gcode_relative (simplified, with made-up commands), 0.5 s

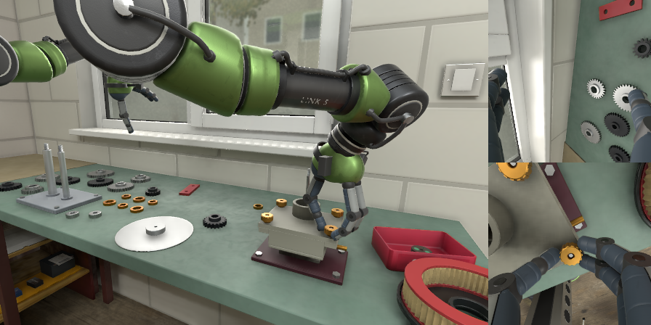R 349 -399 105, 0 0 -100, -40 -92 0, 18, tips 0 -18 145, 12 17 146, -12 17 147. L 563 260 288, 69 1 -72, -72 1 -69, 126, tips 0 75 145, 12 -74 147, -12 -74 147. Base. Camera -121 -441 315, 89 41 -21, 42 -91 2

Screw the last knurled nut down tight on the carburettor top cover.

T1 G91 G1 X-0.7 Y0.7 Z0.2 A0.0 B0.1 C-7.0 S0.6
T1 M100 (thumb) 0.0 18.0 -9.2
T1 M100 (index) 0.0 -14.9 -5.7
T1 M100 (middle) 0.0 -16.2 -6.2
